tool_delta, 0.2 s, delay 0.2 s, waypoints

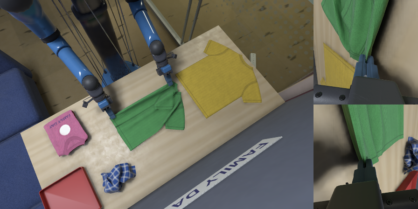R -252 952 220, 35 74 -58, 39 -67 -63, 4. L 75 952 420, 35 74 -57, -39 67 64, 4. Base. Camera 993, 0 96 29, 100 0 0

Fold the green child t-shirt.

R500479498502500500497 L500521499499500500496 B500500500
